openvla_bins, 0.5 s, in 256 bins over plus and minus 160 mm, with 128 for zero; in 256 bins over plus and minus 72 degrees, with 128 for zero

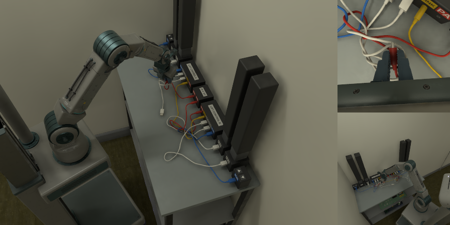R -4 -168 1516, 16 39 91, 83 45 -33, 11. Base. Camera 1168, 0 -62 -78

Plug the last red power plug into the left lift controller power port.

172 152 144 128 166 175 0 128 128 128
